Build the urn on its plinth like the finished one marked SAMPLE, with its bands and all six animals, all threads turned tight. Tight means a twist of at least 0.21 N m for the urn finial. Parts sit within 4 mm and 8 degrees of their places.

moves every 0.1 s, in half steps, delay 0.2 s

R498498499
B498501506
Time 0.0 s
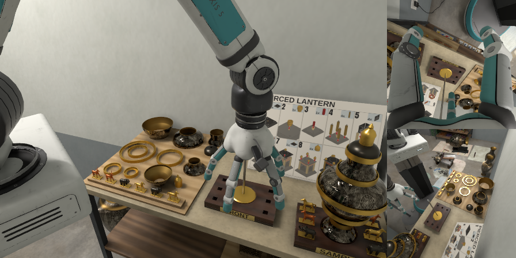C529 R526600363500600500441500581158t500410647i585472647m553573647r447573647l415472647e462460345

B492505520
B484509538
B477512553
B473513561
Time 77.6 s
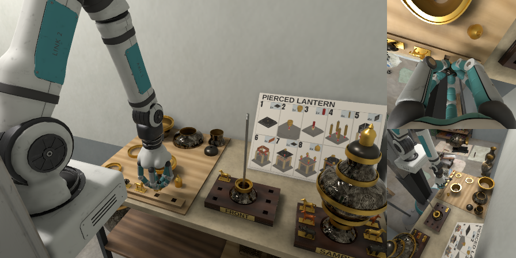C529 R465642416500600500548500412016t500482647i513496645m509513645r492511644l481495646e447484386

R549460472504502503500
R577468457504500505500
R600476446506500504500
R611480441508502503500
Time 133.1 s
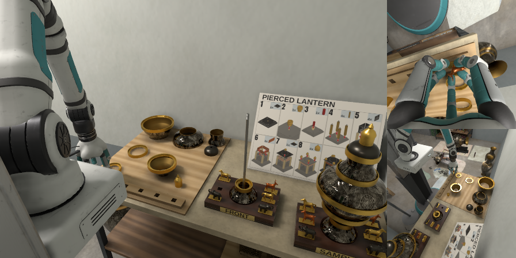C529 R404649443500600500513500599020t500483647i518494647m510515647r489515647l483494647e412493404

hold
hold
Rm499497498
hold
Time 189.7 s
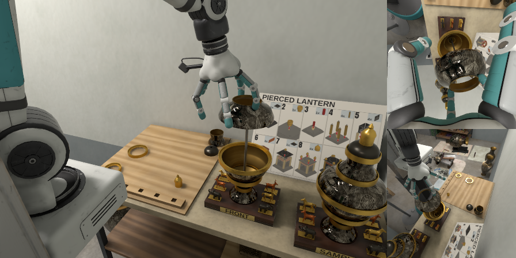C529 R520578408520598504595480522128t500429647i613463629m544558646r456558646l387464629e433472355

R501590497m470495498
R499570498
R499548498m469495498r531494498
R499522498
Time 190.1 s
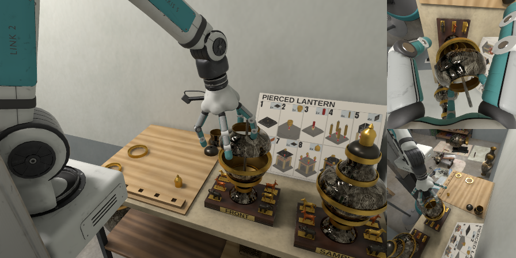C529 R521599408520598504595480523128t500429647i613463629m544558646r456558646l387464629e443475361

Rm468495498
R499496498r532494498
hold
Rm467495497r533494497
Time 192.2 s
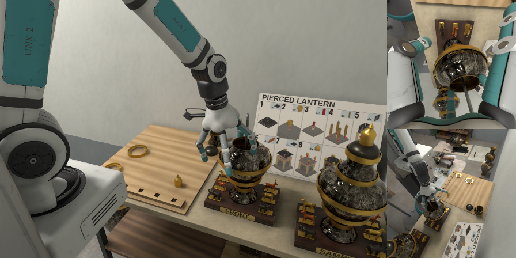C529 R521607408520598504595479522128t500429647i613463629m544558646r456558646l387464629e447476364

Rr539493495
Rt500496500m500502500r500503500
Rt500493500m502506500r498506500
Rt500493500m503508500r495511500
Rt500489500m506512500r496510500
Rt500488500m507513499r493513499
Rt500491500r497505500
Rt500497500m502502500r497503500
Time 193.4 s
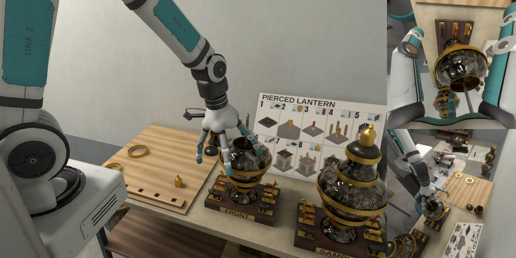C529 R521607408520598504595479522158t500410647i613463629m553574646r447574646l387464629e447476364

R492504497t500506502i497501503m497495503r503495502l503501503
Rt500500499i500500499m499498500r500500499l500499500
R499498498t500503499i500500499m497496499r502497499
Rt500506499i501500499m496494499r504495499l499499499
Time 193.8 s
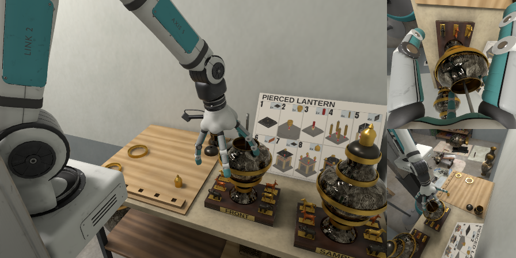C529 R520608408520598504595479522155t500415648i611464630m551570648r450569648l388464630e447476364

Rt500509499m495493499r505493499
Rt500510500i501500500m494492500r506492500
Rt500508500m497496500r503496500
Rt500505500m499499500r501500500
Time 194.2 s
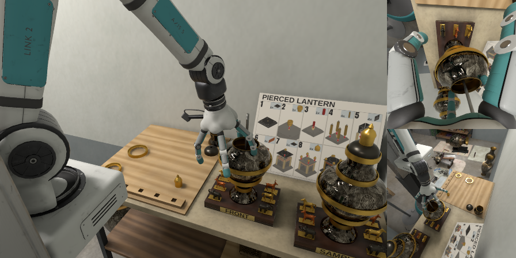C529 R520608408520598504595479522139t500423646i613463629m546563646r454563646l387463629e446476364

Rt500497501i499500501m497498501r503497501l501501501
Rt500500502i496501503m494494502r506494502l503502503
Rt500505502i493502506m492490502r508490502l506503506
Rm492491502l506502505
Rt500508500i494502505m491490501r509490501l506502505
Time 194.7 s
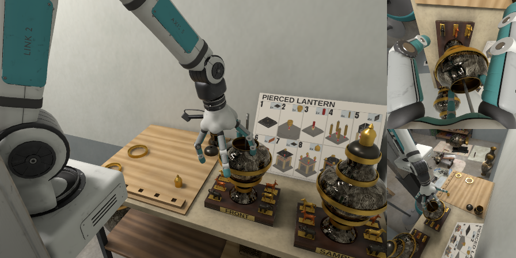C529 R520608408521598505595479522135t500426648i611464631m546561647r454561647l389464631e446476364

Ri494502505m490491501l506502505
Rt500504499i494502505r510491500l506502505
Rt500500499i494502504m491494500r509494500l506502504
Rt500494499i497501502m493497500r506497500l501500501
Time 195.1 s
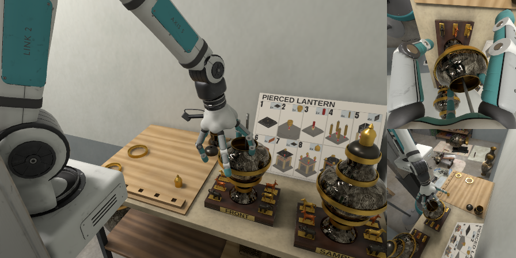C529 R520608408521598505595478522125t500435648i604466637m546557647r454557647l396466637e446476364

Ri501500499l497499498
Rt500495499i513496489m496501500r504501500l487495489
Rm495500500r505501500
R498500496m494500500r506501500
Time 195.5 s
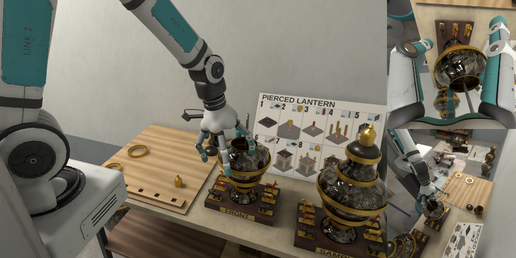C529 R520608408521598505595478522128t500430647i601467639m546558646r454557646l397467638e446476364

R499498498m493498501r506499501l496499496
R499496498m492497501r507498501l496499496
Rm491497501
R499496498m491496501r508497501l497499498
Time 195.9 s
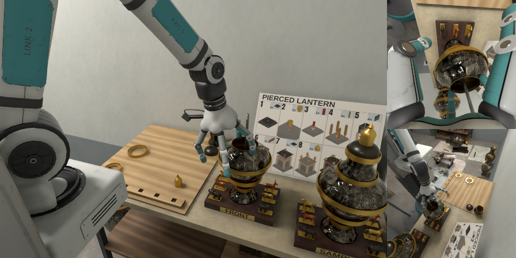C529 R520608408520598504595479522131t500429647i612464629m546560646r455560646l390464632e446476364

R499496498m490496501r508497501
Rm489495501r509497501l497499497
R499494498r510497501l498500498
Rm488495501r510496501l499500499
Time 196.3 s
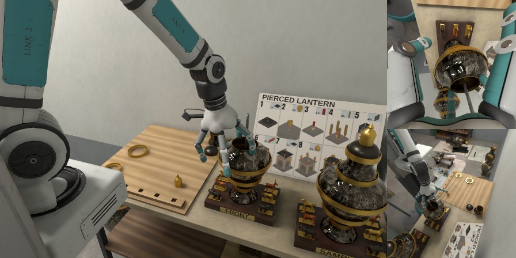C529 R520608408520598504595479522130t500429647i612464629m545560646r455559646l389464630e446476364

Rm488495501r511496501
R497492499m487495501
R497486499m487494501r512496501
R498480496m486494501
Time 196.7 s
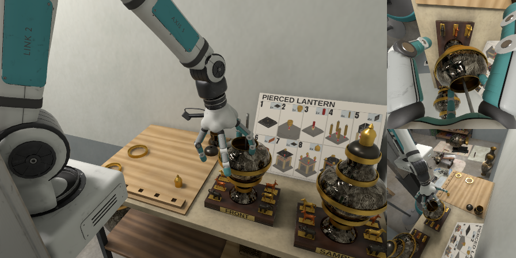C529 R520607408520598504595480522130t500429647i612464629m545559646r455558646l387464629e446476364

R499480498r513497501
R499484498m485495501r514497501
R499490498m485496500r515497500
Rm485497500
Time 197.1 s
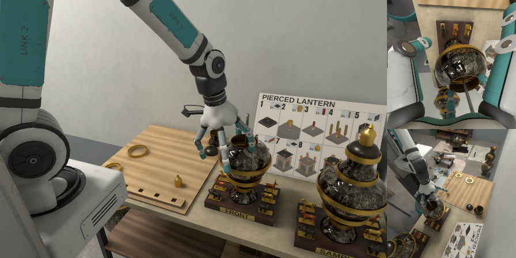C529 R520604408520598504595480522128t500429647i612464629m544556647r455558647l387464629e444475362

Rr516497500
Rm484498500
Rr517497500
Rm483499500r518497500
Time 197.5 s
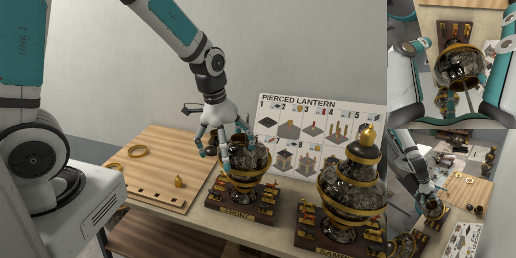C529 R520603408520598504595480522127t500429647i612464629m544556647r455557646l387464629e444475362

hold
R504498500m482499500r519497500
R510500502
R512500501m481499499r520498500
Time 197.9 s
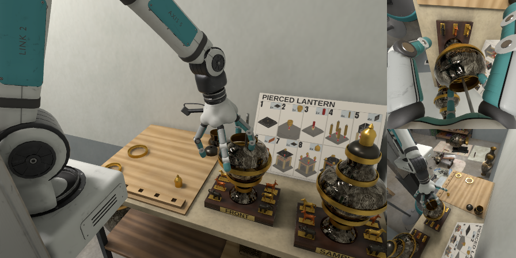C529 R520603408520598504595480522127t500429647i612464629m544557647r455557646l387464629e444475362

hold
Rm480499499r521498500
hold
Rm479498500r521497500
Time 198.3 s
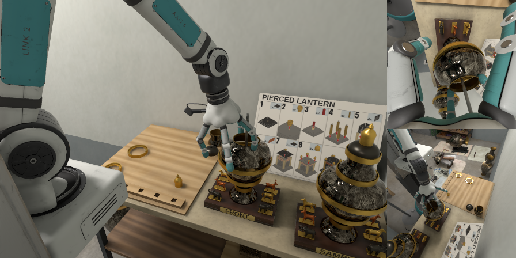C529 R522604409520598504595480522128t500429647i612464629m545558646r456558646l387464629e445476363

R499500498m478498500r522497500
R496506497
R496510497m477497500r523497499
R496512497
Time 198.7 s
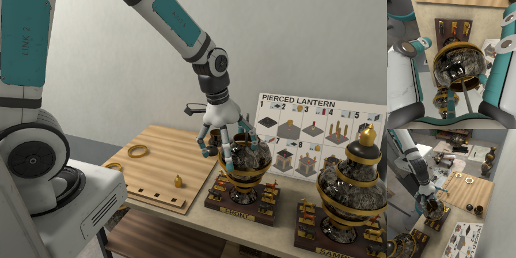C529 R522604409520598504595480522129t500429647i612464629m544559646r456558646l387464629e446476363

R498510496r524497499
R498506496m476496500
R498502496
Rm475496499r525497499
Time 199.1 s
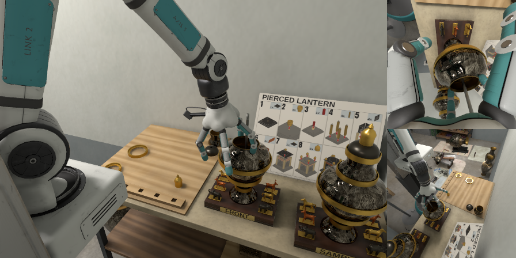C529 R521607408520598504595480522129t500429647i612464629m545559646r456558646l387464629e447476364

Rm474495499r525497499
hold
Rm473495499r526497499
Rt500496500m499501501r500503501
Rt500493500m501505501r498506501
Rt500491500m502507501r496510500
Rt500489500m503508500r495512499
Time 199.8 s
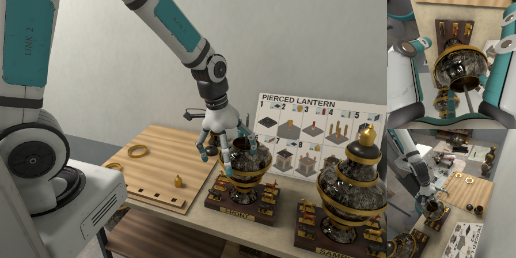C529 R521608408520598504595479522132t500427647i612464629m545560646r455559647l387464629e447476364

Rt500491500m506512499r493512499
Rt500491500m506509499r495507499
Rt500495500m504504500r498502500
hold
